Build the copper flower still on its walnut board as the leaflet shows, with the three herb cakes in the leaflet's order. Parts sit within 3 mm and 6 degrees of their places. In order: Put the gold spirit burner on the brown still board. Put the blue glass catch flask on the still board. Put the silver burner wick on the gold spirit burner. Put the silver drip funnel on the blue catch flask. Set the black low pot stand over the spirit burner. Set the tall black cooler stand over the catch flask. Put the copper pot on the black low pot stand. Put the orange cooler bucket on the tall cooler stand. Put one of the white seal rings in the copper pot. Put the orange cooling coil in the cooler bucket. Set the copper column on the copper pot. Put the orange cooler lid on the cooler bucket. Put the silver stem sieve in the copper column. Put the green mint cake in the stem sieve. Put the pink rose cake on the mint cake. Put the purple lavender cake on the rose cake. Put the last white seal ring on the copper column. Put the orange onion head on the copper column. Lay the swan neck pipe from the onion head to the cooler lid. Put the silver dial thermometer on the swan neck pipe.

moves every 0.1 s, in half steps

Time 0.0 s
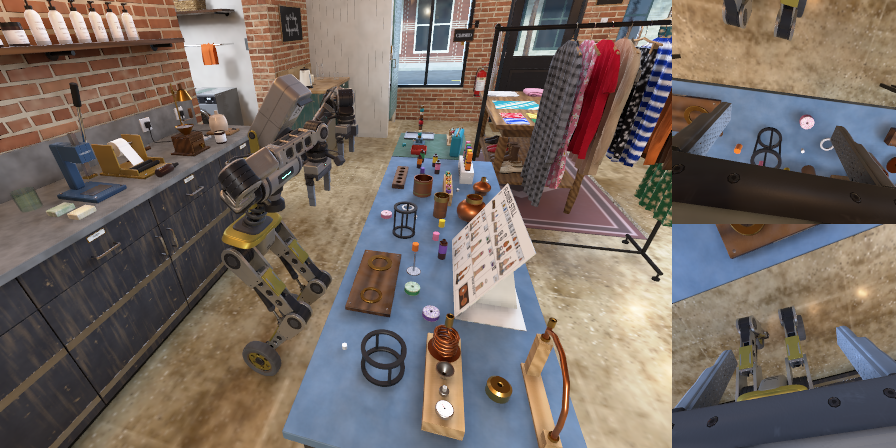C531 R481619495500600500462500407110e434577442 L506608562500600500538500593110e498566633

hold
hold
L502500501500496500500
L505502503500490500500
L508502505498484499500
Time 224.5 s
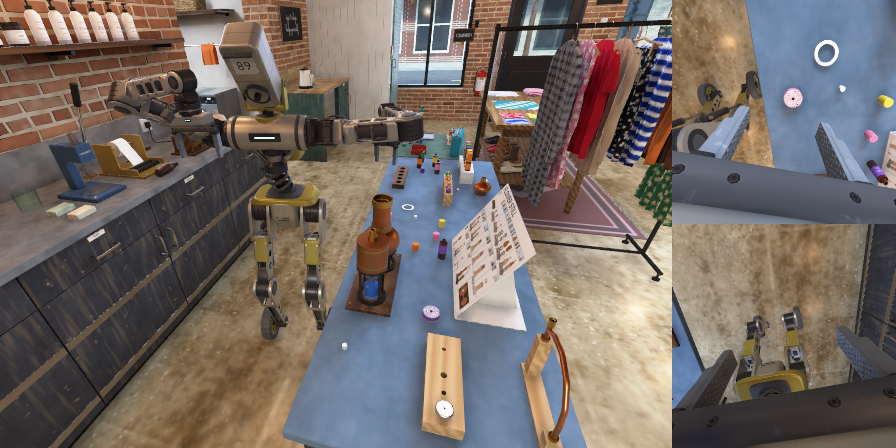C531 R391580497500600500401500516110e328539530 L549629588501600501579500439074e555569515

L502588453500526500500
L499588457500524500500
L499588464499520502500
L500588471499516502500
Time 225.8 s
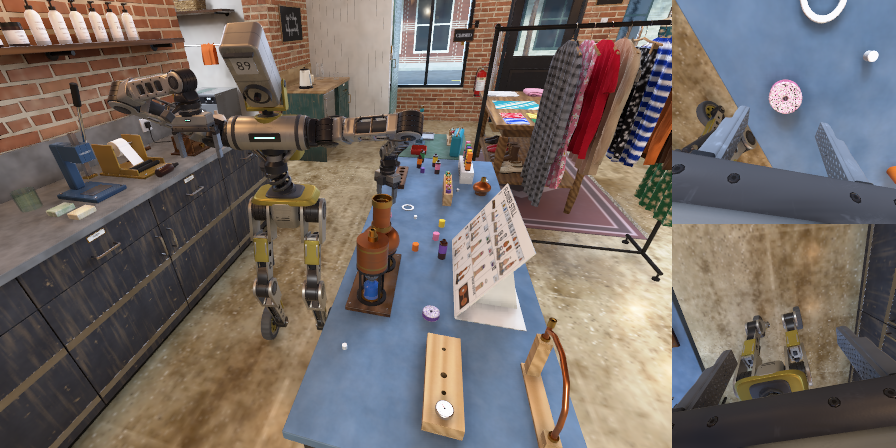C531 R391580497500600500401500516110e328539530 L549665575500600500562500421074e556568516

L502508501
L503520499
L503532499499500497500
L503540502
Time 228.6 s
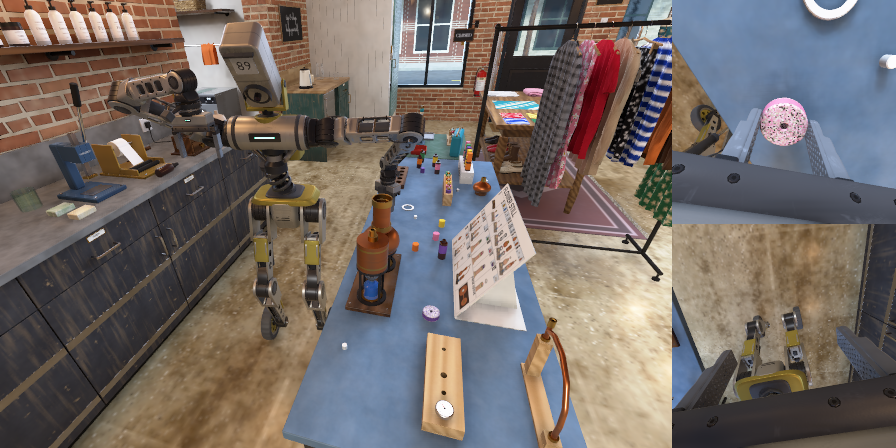C531 R391580497500600500401500516110e328539530 L550674575500600500562500421049e559572523

L501418491500498500500
L500408481500494500500
L503406466500492500500
L505408456500490500500
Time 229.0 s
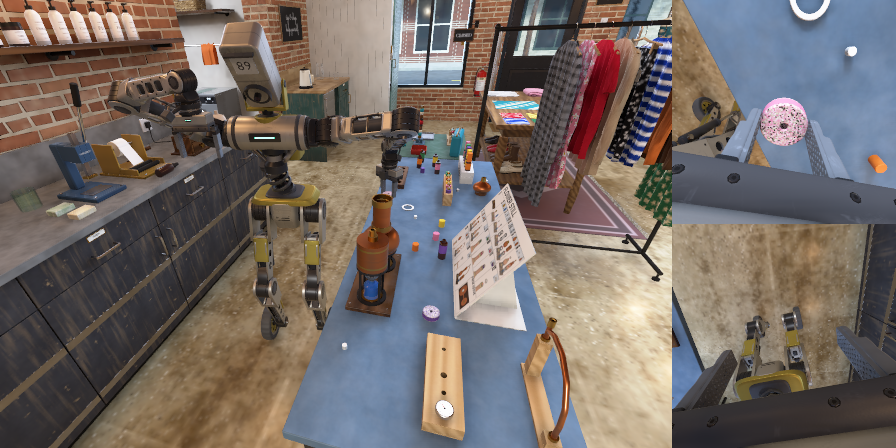C531 R391580497500600500401500516110e328539530 L551654569501600500565500424049e551564509

L506414447499486502500
L509418439499484502500
L508424432500484500500
L508428424500482500500e405480436
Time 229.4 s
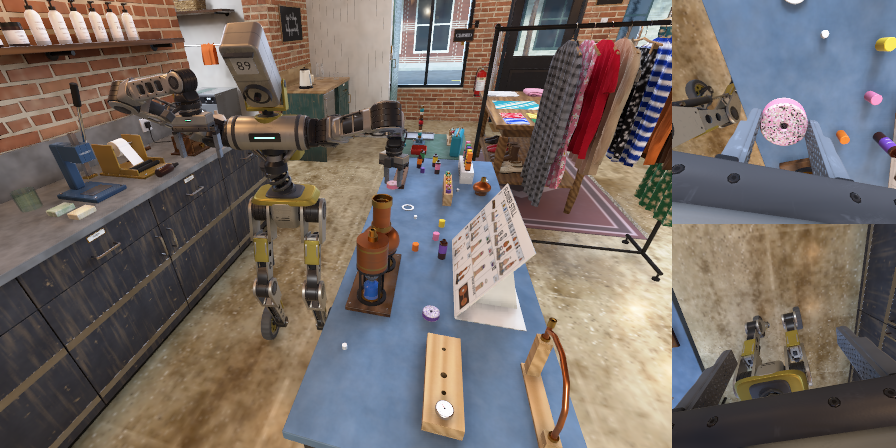C531 R391580497500600500401500516110e328539530 L553636555501600501574500433049e533555494

L511432421499480502500e407488445
L511436421499480502500e410492456
L512438419499480502500
L511440417498478499500
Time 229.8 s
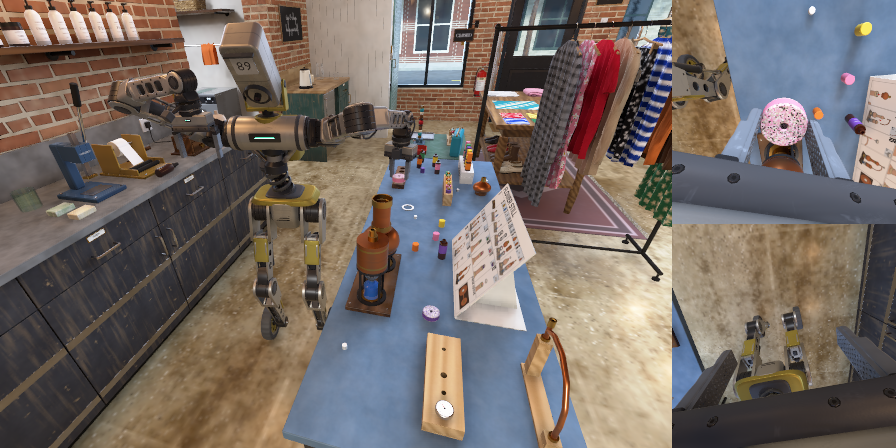C531 R391580497500600500401500516110e328539530 L555622538500600501584500445049e513554483

L510446414498478499500
L511450417499480502500
L508458429499482502500
L508468443500486500500
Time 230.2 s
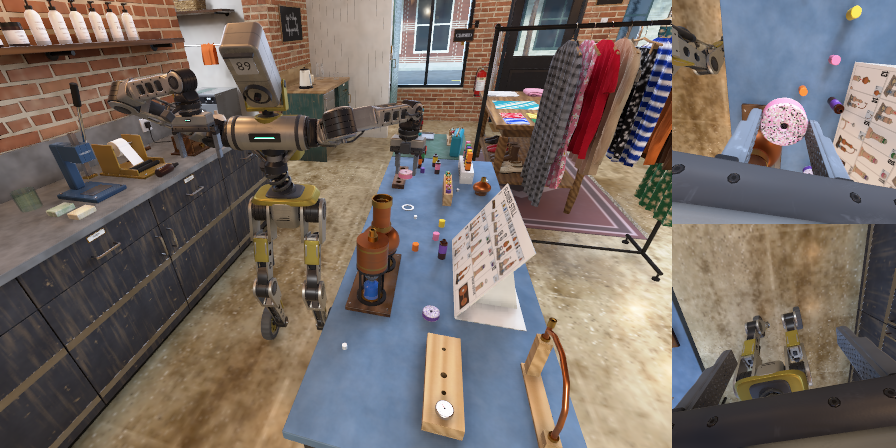C531 R391580497500600500401500516110e328539530 L557612521500600501591500458049e499555479

L506478458498490499500
L504484472498492499500
L501492487
hold
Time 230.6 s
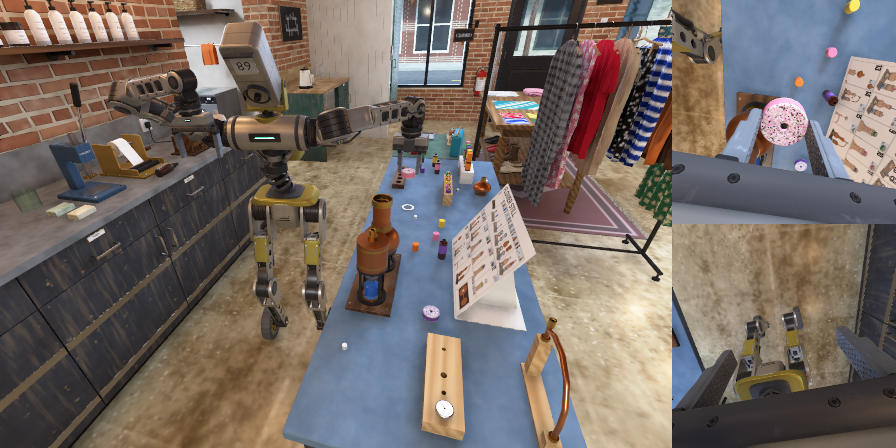C531 R391580497500600500401500516110e328539530 L558609516501600500593499462049e495555478

hold
B501500499
B506500489
B513500475
L498500496 B518499465
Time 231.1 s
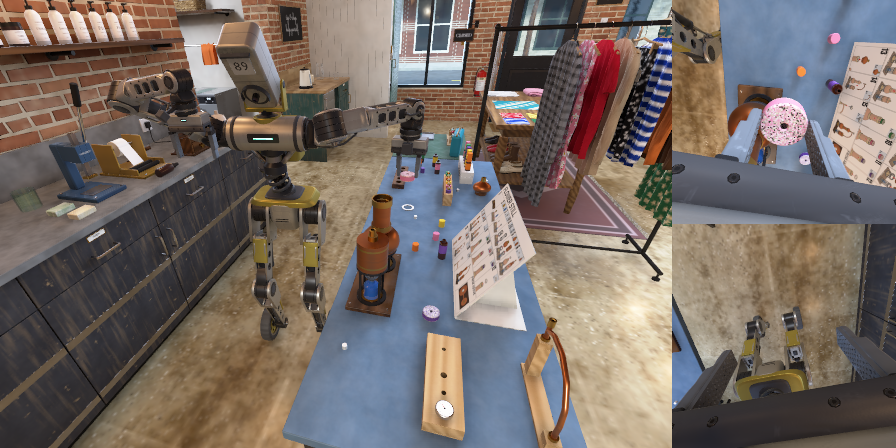C531 R387580496500600500402500520110e327539531 L554609506501600500591499458049e492555474

B517499468
B509500482
hold
hold
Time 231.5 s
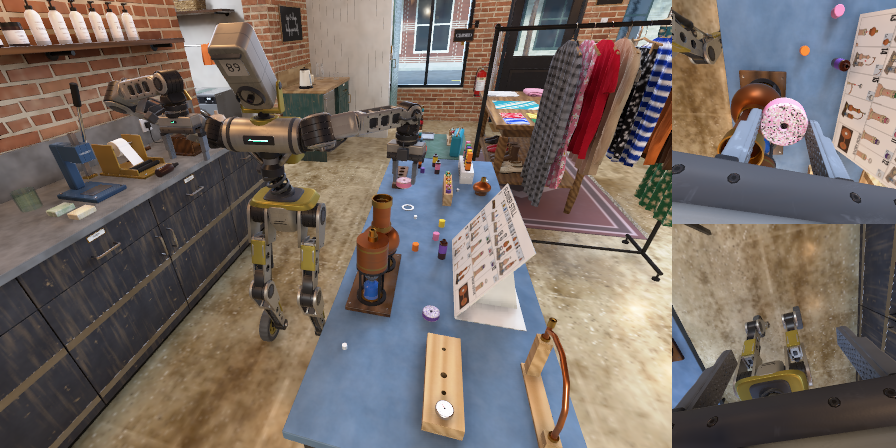C531 R383580495500600500403500525110e323539534 L550609497501600500588499453049e484556466

L502500501
hold
hold
hold
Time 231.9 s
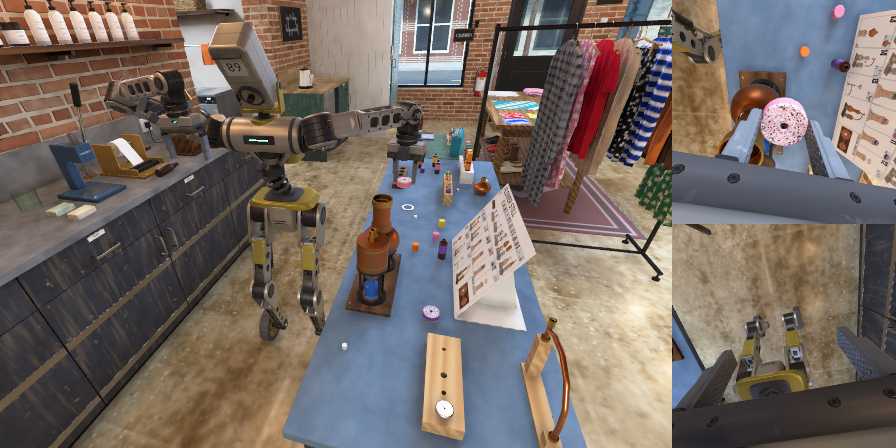C531 R383580495500600500403500525110e324539534 L551609497501600500588499453049e485555466

hold
hold
L491496492500496500500
L479494484500492500500
L465490473502490501500
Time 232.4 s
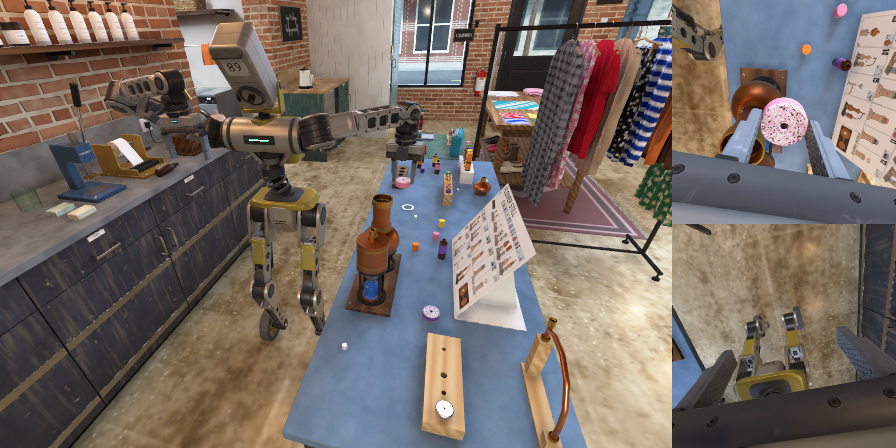C531 R383580495500600500403500525110e324539534 L548608495501600500590499456049e482556466

L456486465501486503500
L446486455499480502500
L441490452500478500500
L446496455500482500500
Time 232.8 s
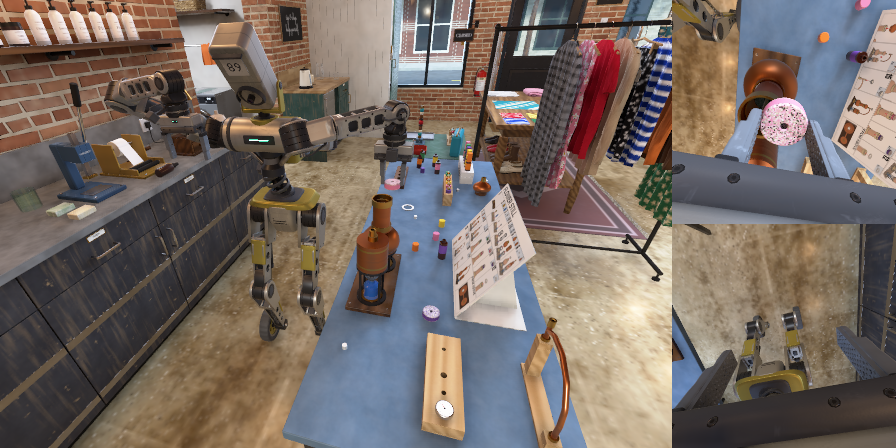C531 R383580495500600500403500525110e324539534 L537605486500600501595500469049e468560467

L456506465499486502500
L474512478499490502500
L488514490
L496510495
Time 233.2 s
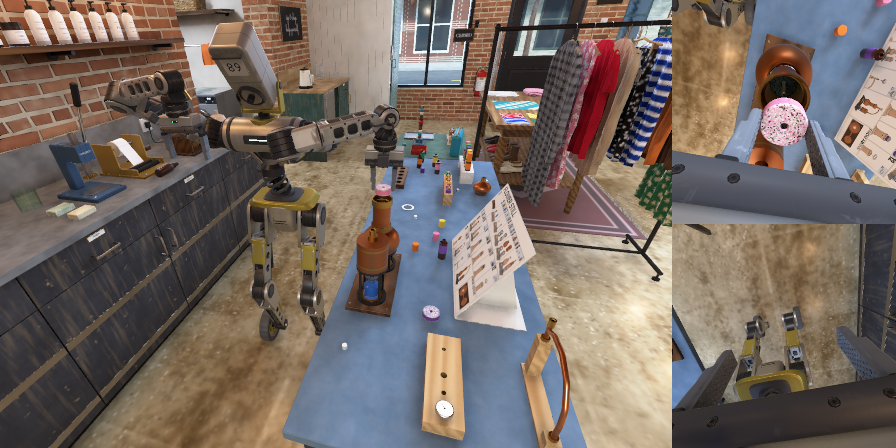C531 R383580495500600500403500525110e324539534 L530607480500600500597500476049e460564468

hold
hold
L502500501500498500500
hold
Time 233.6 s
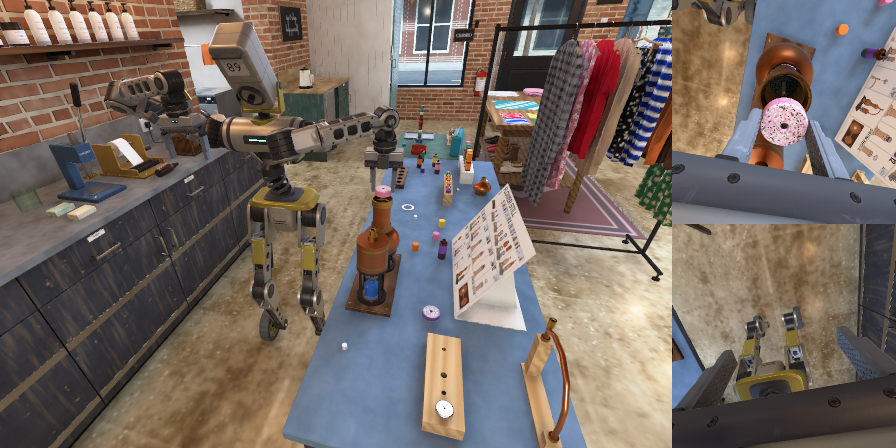C531 R383580495500600500403500525110e324539534 L531608480500600500597500477049e460565468

L500500500
L499500502
L499500509
L501502517
L502512516
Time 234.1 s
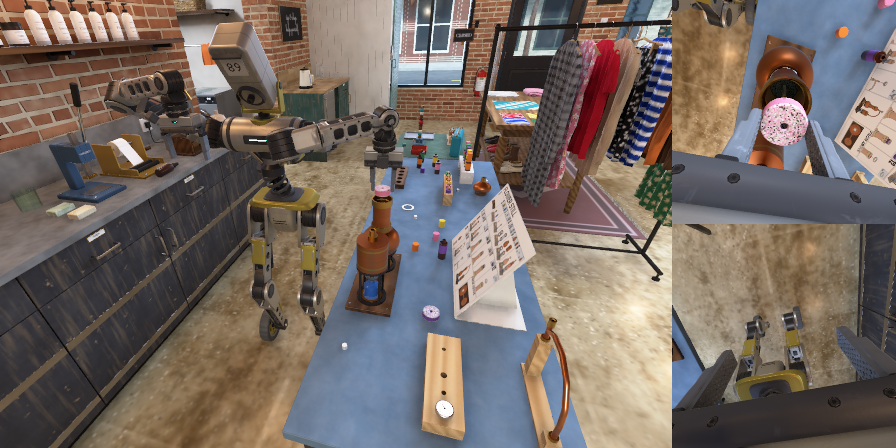C531 R383580495500600500403500525110e324539534 L530608482500600500597500477049e461565468

L502520511
L500522507
L499518502
L500514500
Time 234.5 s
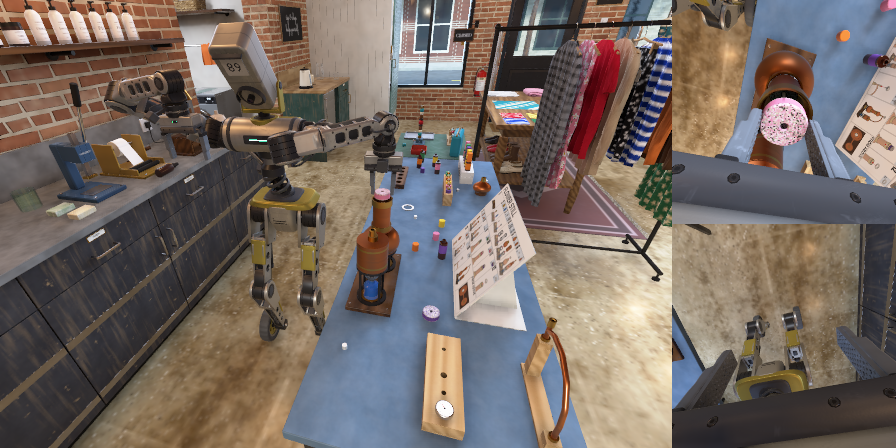C531 R383580495500600500403500525110e324539534 L531613484500600500597500477049e461567468

L500514500
L500514500
L500510500
L500506500
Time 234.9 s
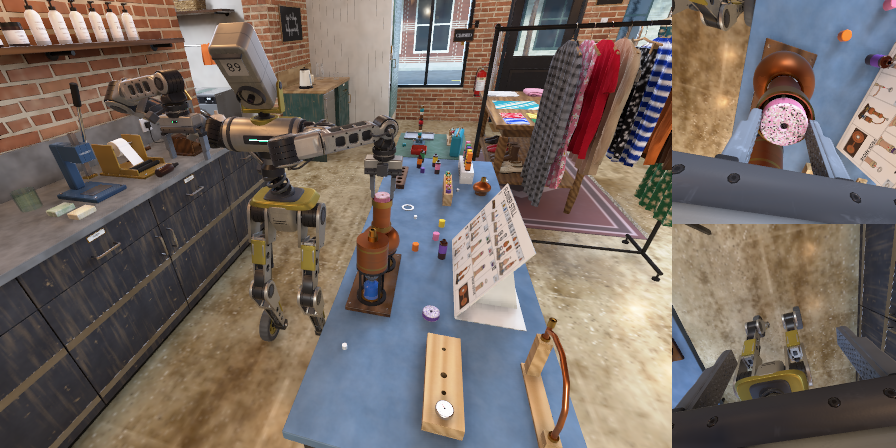C531 R383580495500600500403500525110e324539534 L531615484500600500597500477049e461568467

hold
hold
hold
L500498500500500500517
L499498497
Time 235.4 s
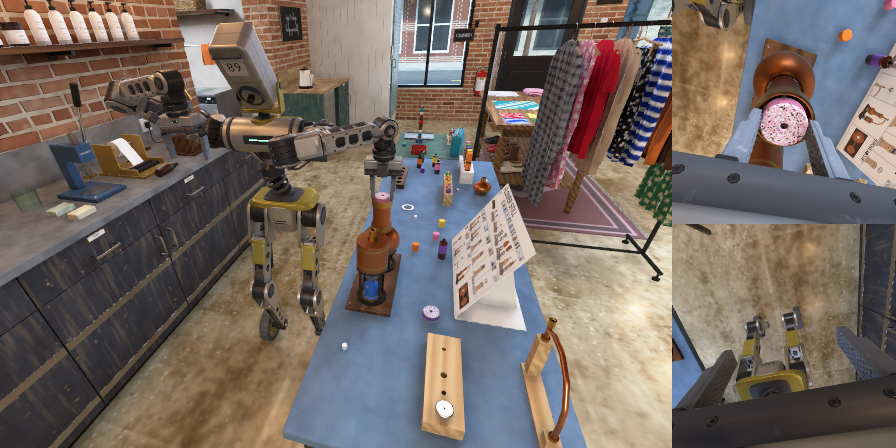C531 R383580495500600500403500525110e324539534 L531616484500600500597500477050e461569467

hold
L500500500
hold
hold
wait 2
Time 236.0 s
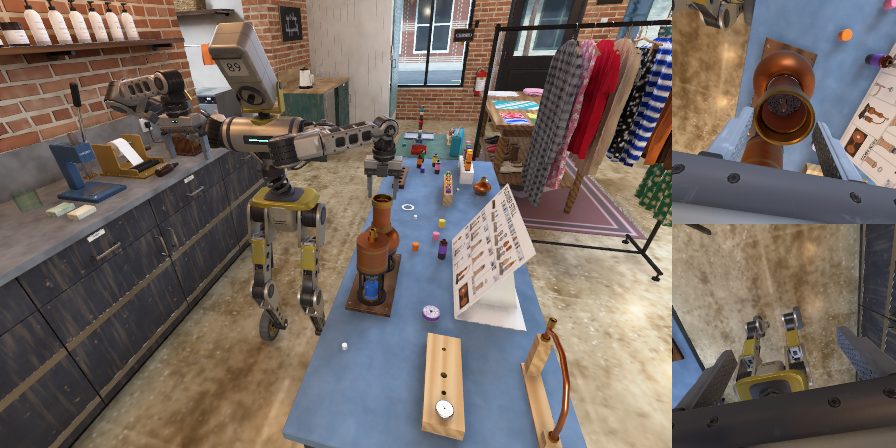C531 R383580495500600500403500525110e324539534 L531615484500600500597500477066e461569467

L500488500
L503476499
L515466495
L530466491
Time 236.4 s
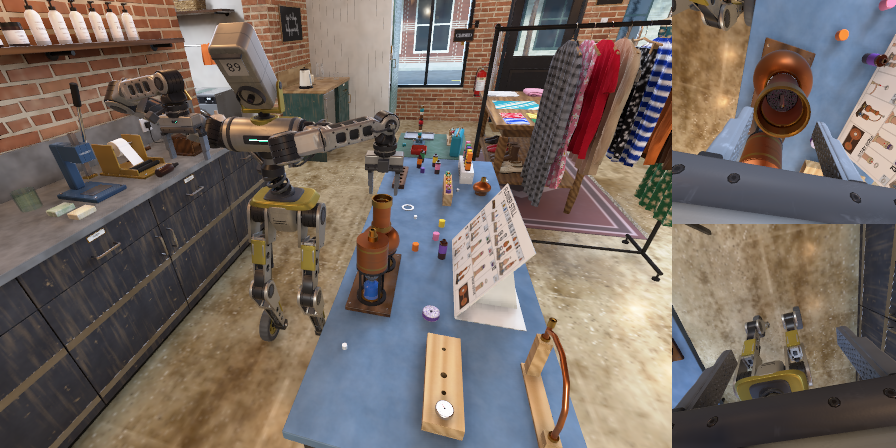C531 R383580495500600500403500525110e324539534 L532611483500600500597500477066e462566467

L542476487
L546488484500502500508
L536496488
L522500492
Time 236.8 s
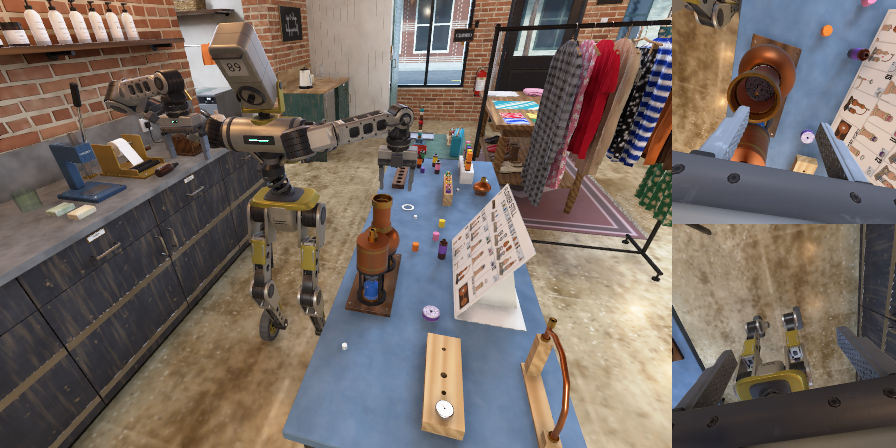C531 R383580495500600500403500525110e324539534 L541607480500600501597500476074e471563465

L510500495
hold
hold
hold
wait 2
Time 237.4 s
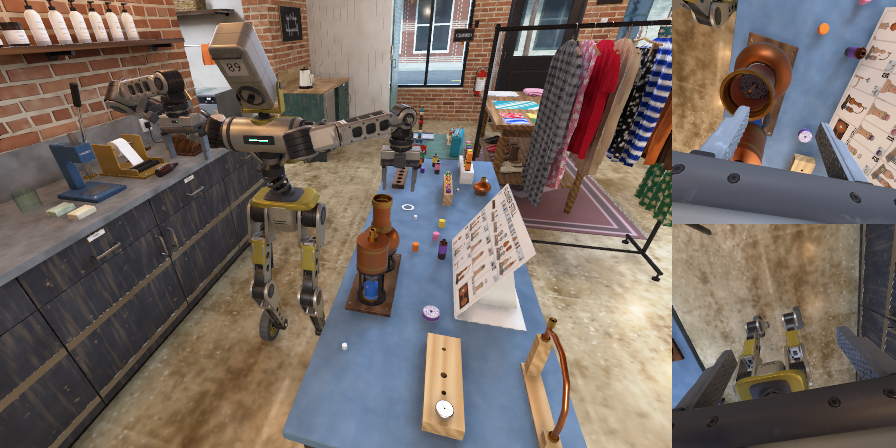C531 R383580495500600500403500525110e324539534 L542607480500600500597500476074e472563465

B503500500
B512500499
B526500499
B539500498
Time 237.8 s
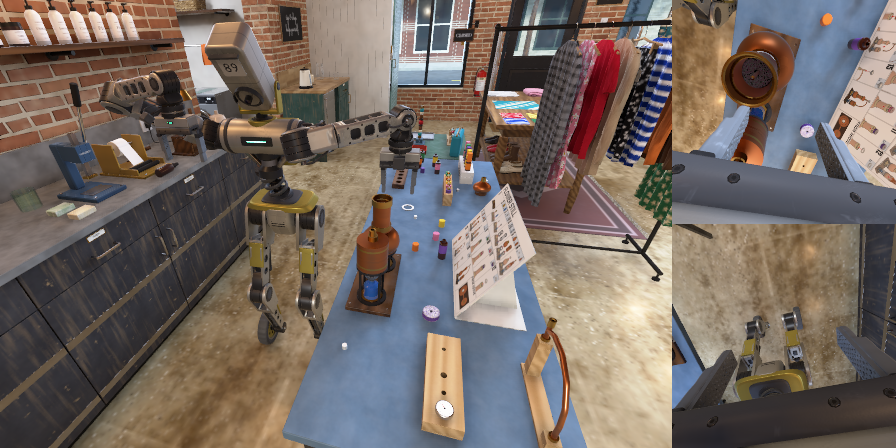C531 R381580488500600500403500525110e322539529 L540607473500600500597500476074e471563460

B549500498
B556500498
B560500497
B560500497
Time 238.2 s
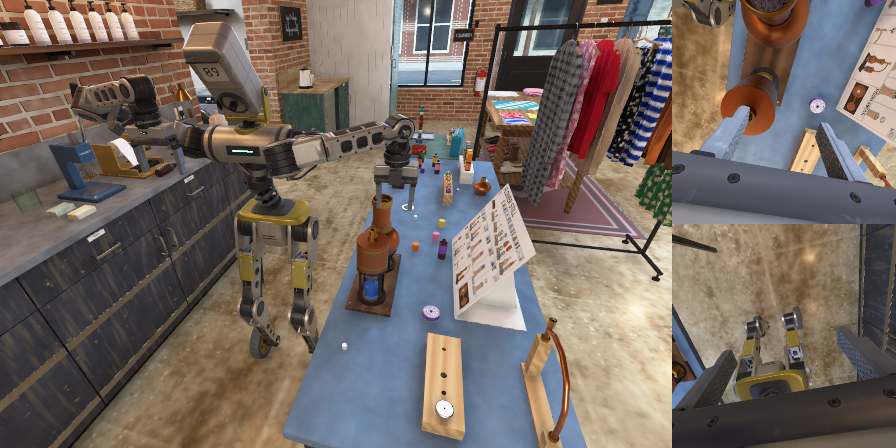C531 R374580464500600500403500526110e316539506 L533607447500600500597500475074e464563436

B558500497
B552500498
L501500503 B542500498
B531500498
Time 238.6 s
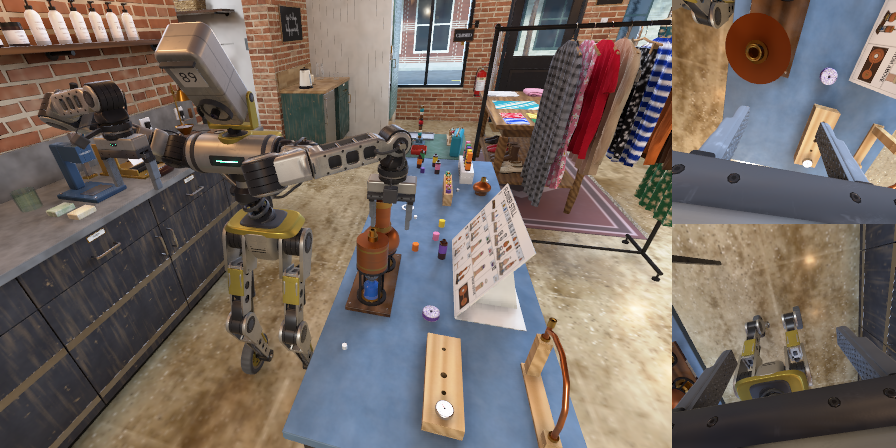C531 R368580443500600500404500527110e310539485 L527607425500600501597500474074e457563414

B519500499
hold
hold
hold
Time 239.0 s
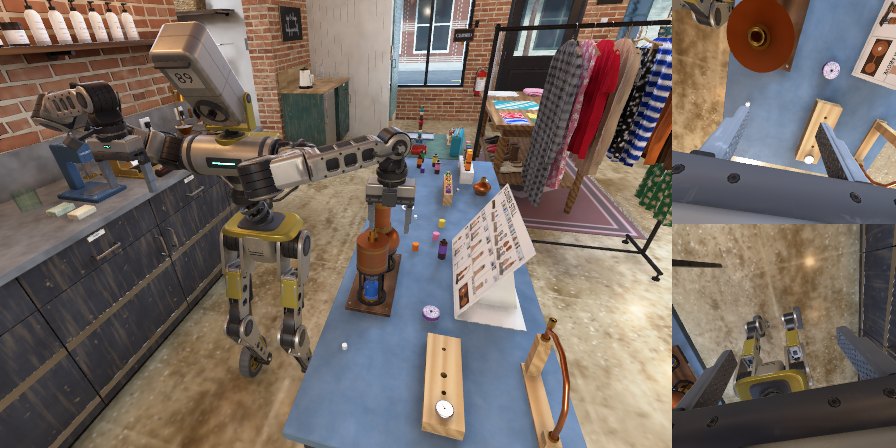C531 R367580441500600500404500527110e308539480 L526607423500600500597500474074e456563409

hold
hold
hold
hold
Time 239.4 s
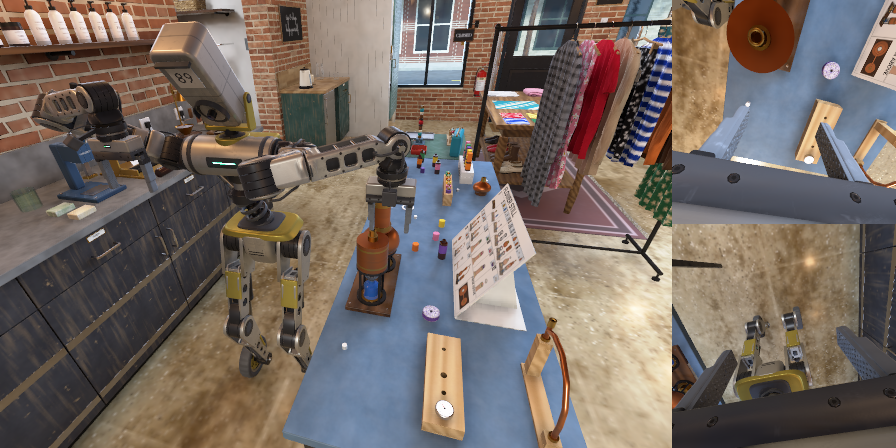C531 R367580441500600500404500527110e308539481 L526607423500600500597500474074e456563409

L509512501
L519526500501502498500
L532542499503504499500
L540554500503504499500
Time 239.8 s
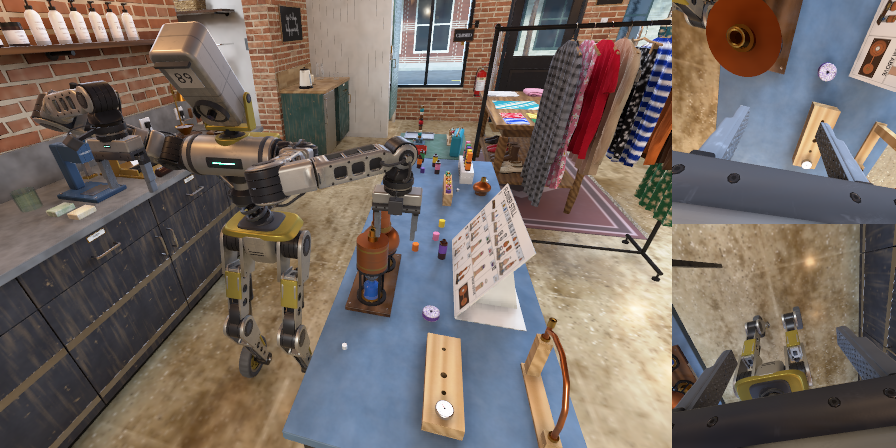C531 R367580441500600500404500527110e308539480 L531614422500600502596500472074e459566408

L548568500503504499500
L555578500503504499500
L558584499504504498500
L558586499504504498500
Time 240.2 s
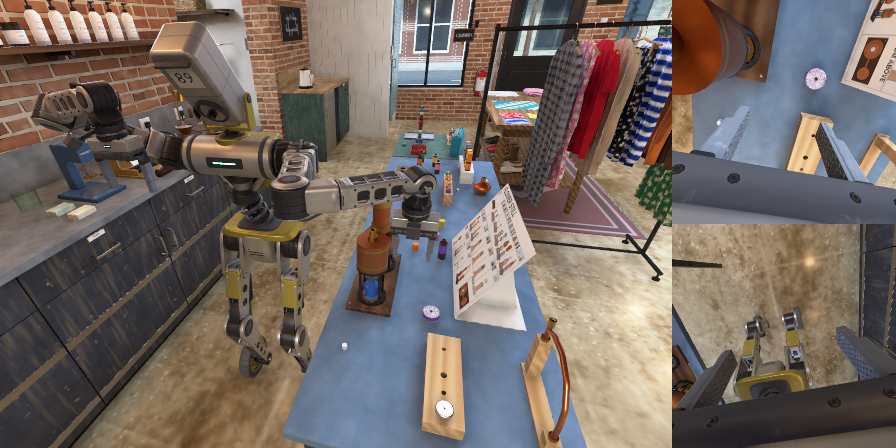C531 R367580441500600500404500527110e308539480 L543632422501600504595501469074e470574406

L558586499502506497500
L555586500502506497500
L552586500504504498500
L548584500503504499500
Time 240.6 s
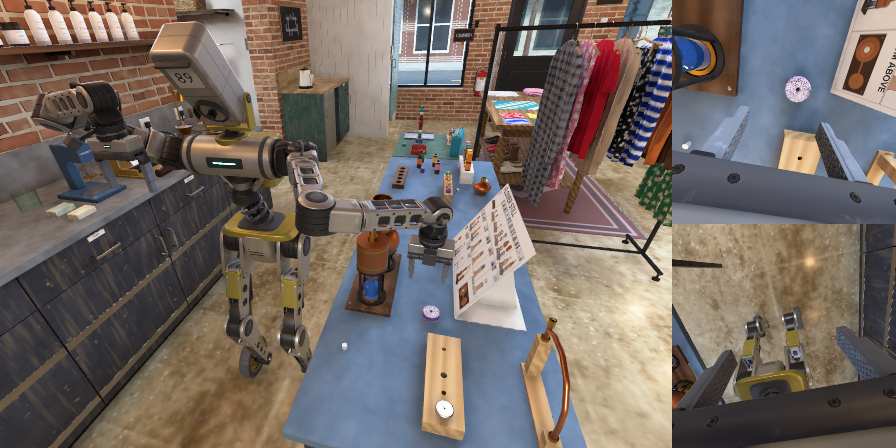C531 R367580441500600500404500527110e308539480 L555651422502600507594501466074e482585407

L536574499501504498500
L526562500
L514544500
L507528500
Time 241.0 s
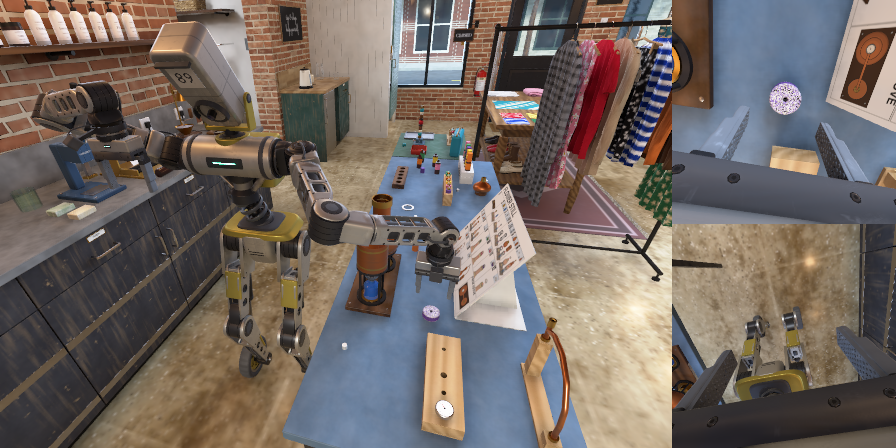C531 R367580441500600500404500527110e308539480 L560664422502600507594500465074e489592409

L501514498
L500504500
hold
hold
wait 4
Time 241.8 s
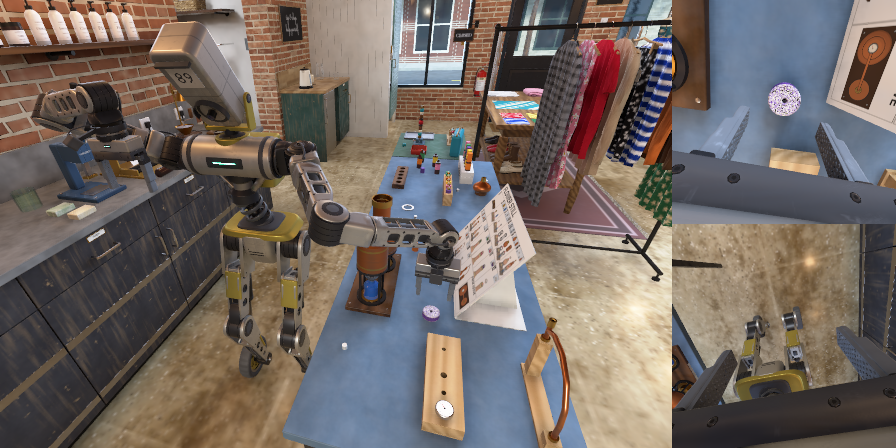C531 R367580441500600500404500527110e308539480 L560665422503600507594500465074e489593409

L502508501
L501520503
L502532504
L502540501
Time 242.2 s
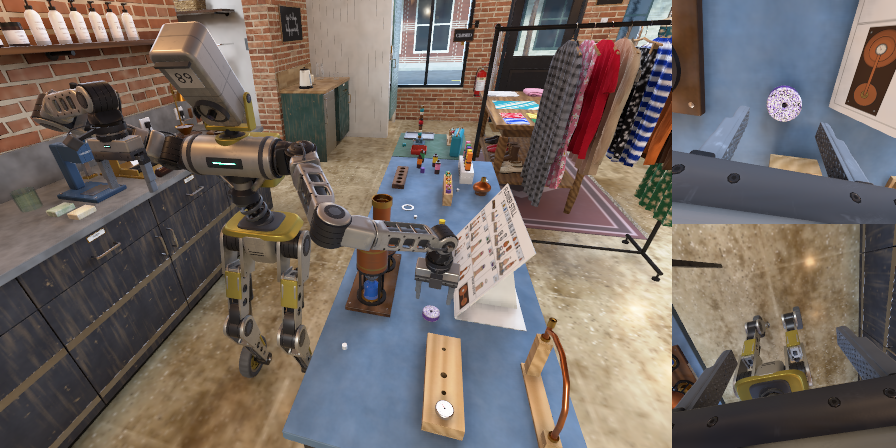C531 R367580441500600500404500527110e308539480 L560670423503600507594500465074e490595410

L502546501
L502550504
L502546504
L501536503
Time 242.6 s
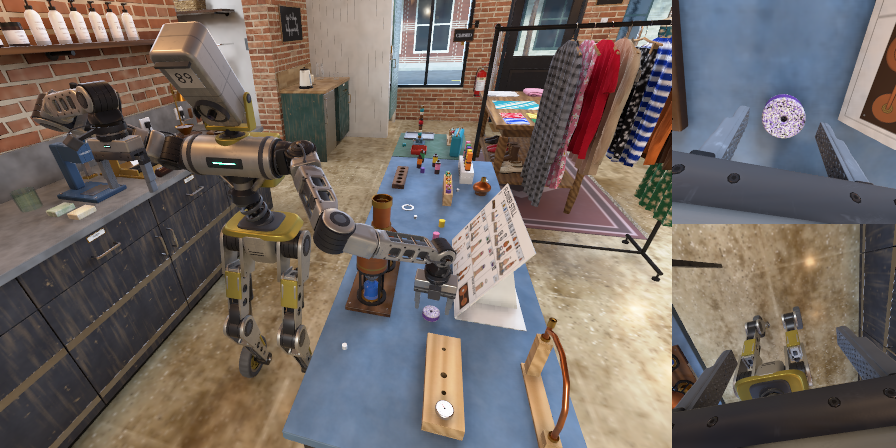C531 R367580441500600500404500527110e308539480 L561680424503600507594500465074e492600412

L501524503
L500516500
hold
hold
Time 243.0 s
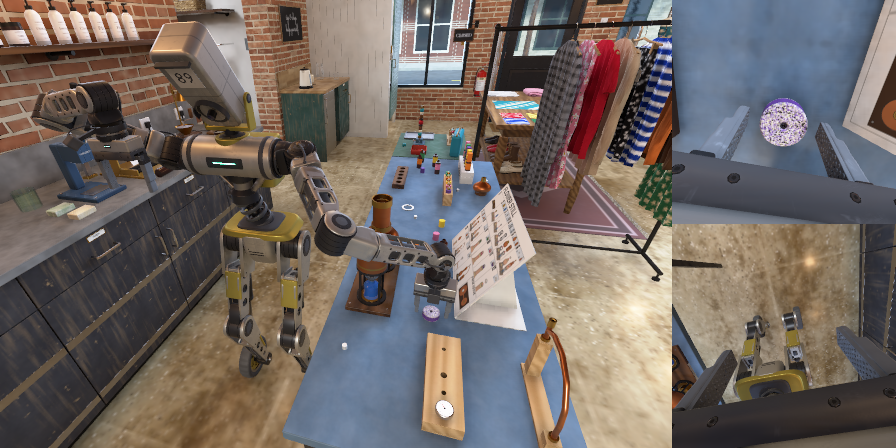C531 R367580441500600500404500527110e308539480 L561683424503600507594500465074e492602413

L500500500500500500472
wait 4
L500500500500500500496
hold
hold
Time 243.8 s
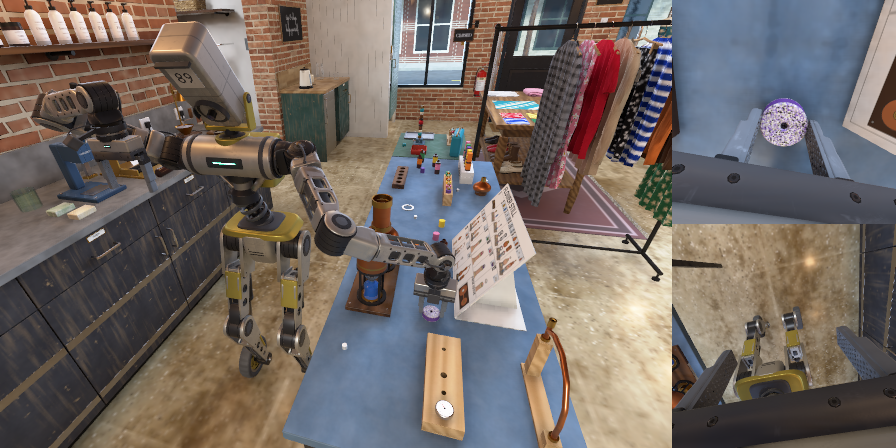C531 R367580441500600500404500527110e308539480 L561683424503600507594500465049e493602413

L500484500
L499466502
L498448503
L493432507500496500500
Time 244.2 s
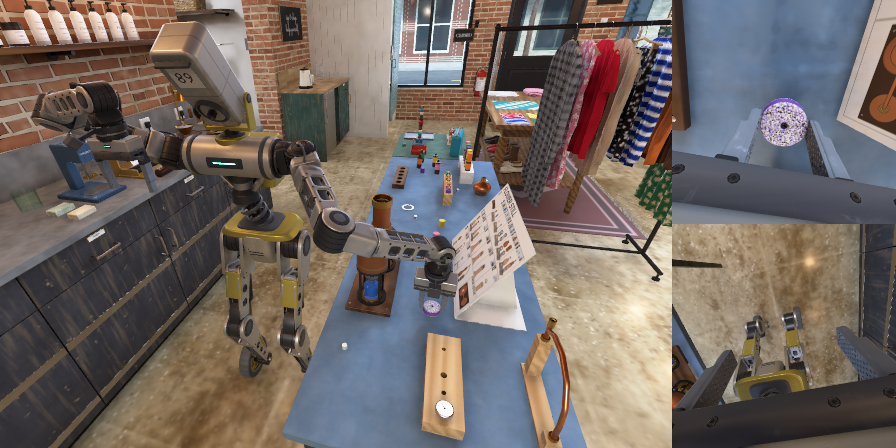C531 R367580441500600500404500527110e308539480 L561676424503600507594500465049e491598411

L484418521500490500500
L476410534502484501500
L473408542502480501500
L472408544500480500500e478458490
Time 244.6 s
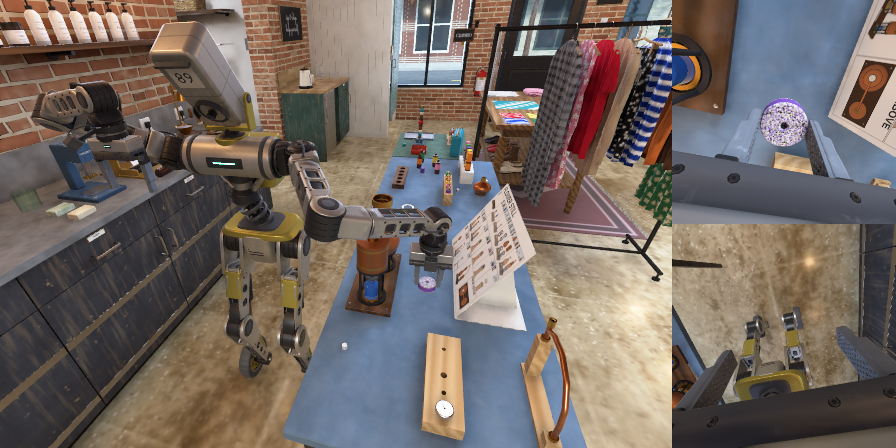C531 R367580441500600500404500527110e308539480 L556657431502600508597500475049e487588408

L471408545500478500500e483462494
Re500500500 L470410550502478501500e488464497
L471412553502478501500
L470414554501476503500
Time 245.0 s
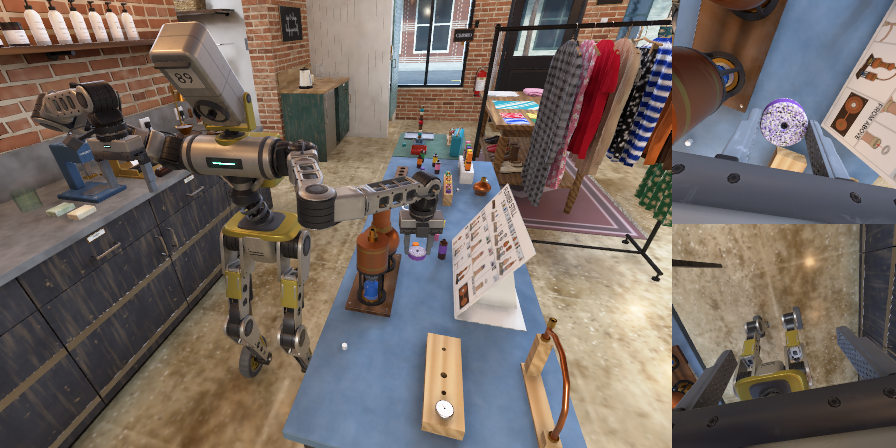C531 R367580441500600500404500527110e308539480 L550637441501600508600499492049e483579407

L470416557501476503500
L470420561502476501500
L469422566502474501500
L469426570502472501500
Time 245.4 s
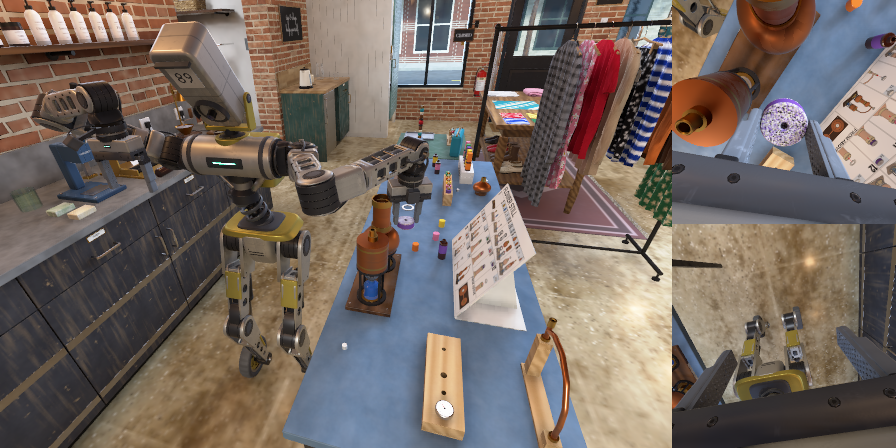C531 R367580441500600500404500527110e308539480 L542618454499600507599500511049e485572408

L468434575502470501500
L471446579500470500500
L474464576502472501500
L479484565502476501500
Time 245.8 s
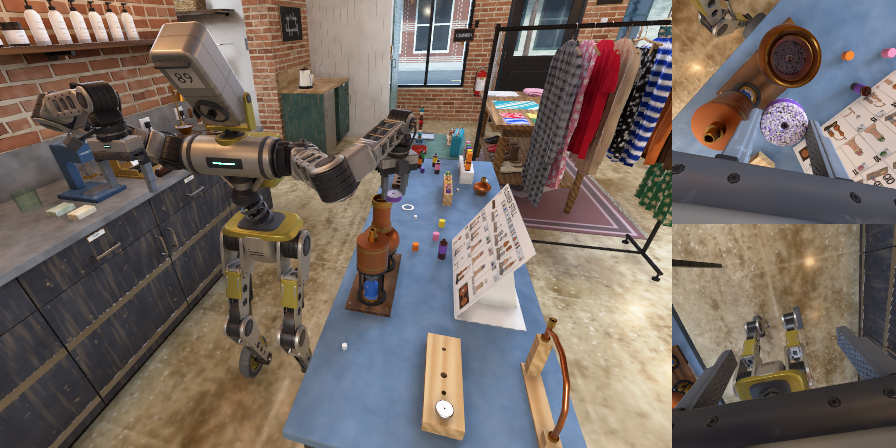C531 R367580441500600500404500527110e308539480 L536606471498600507595500533049e494566411

L488500545502484501500
L494510524502492501500
L498510511
hold
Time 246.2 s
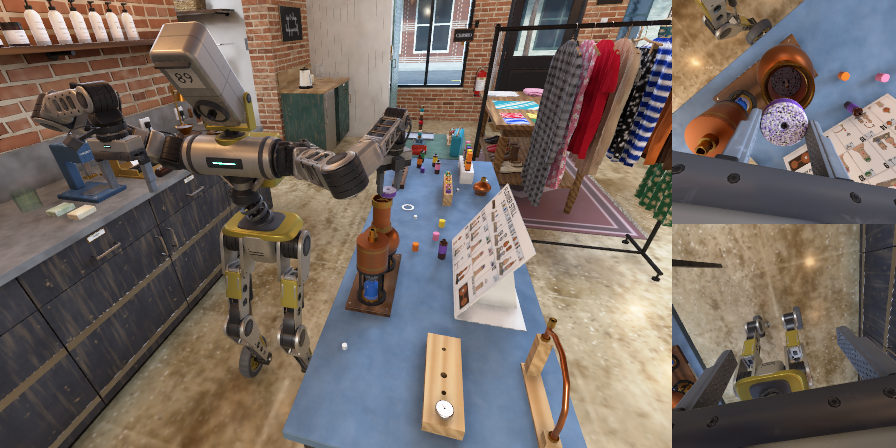C531 R367580441500600500404500527110e308539480 L534607478496600507592501540049e499566413

hold
hold
L495500511
L489500521501500498500
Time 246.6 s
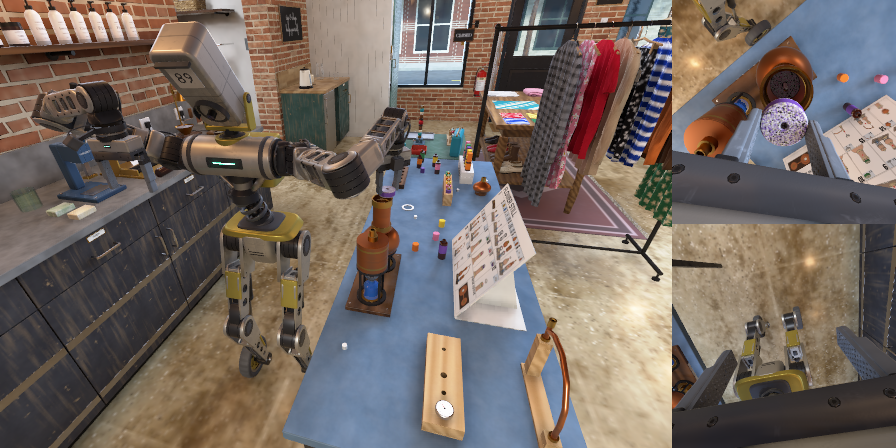C531 R367580441500600500404500527110e308539480 L533608479497600508592500540049e500566413

L487508527
L486516529
L491520518
L497522505
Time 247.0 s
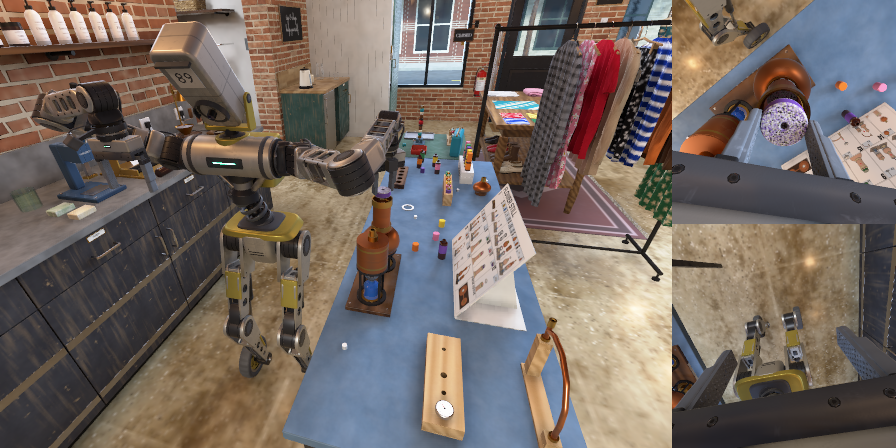C531 R367580441500600500404500527110e308539480 L531611484497600508592500540049e503565415

L499520502
L500516500
L500514500
L500514500
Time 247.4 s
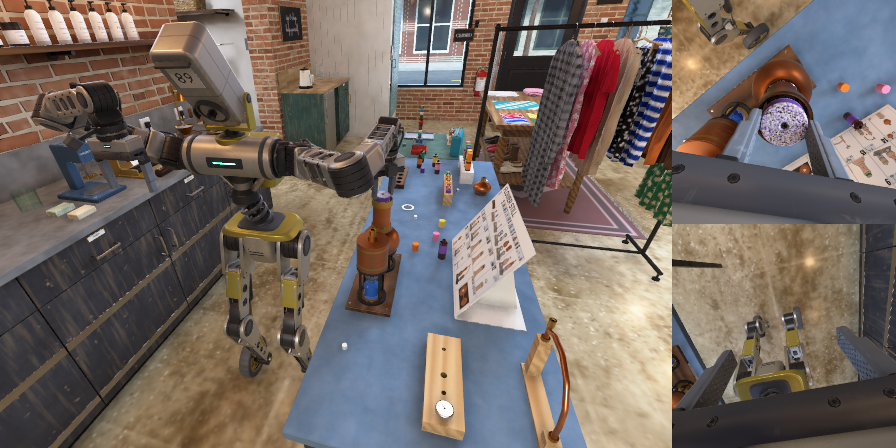C531 R367580441500600500404500527110e308539480 L531615484497600508592500540049e502566414

hold
hold
hold
L501498498500500500517
hold
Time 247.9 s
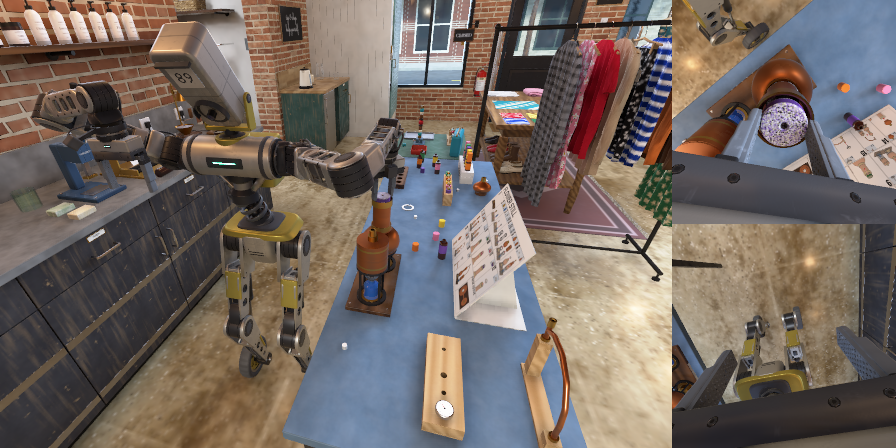C531 R367580441500600500404500527110e308539480 L531615484497600508592500540050e502566414

hold
hold
hold
hold
L500486500
